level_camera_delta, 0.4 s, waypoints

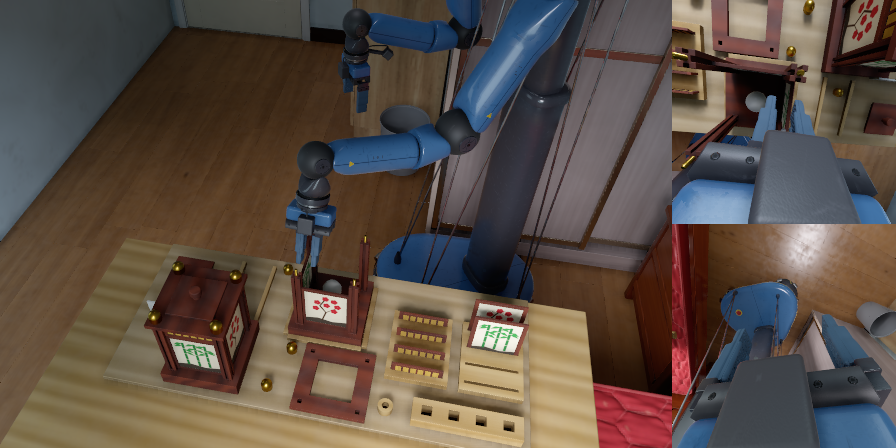R 52 957 1406, 0 100 0, -34 0 94, 94. L -62 961 817, -10 94 -33, -96 0 27, 22. Base. Camera 1940, 0 72 69, 100 0 0

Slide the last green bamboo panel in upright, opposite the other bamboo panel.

R501500500 L622480464497554501500 B500500500
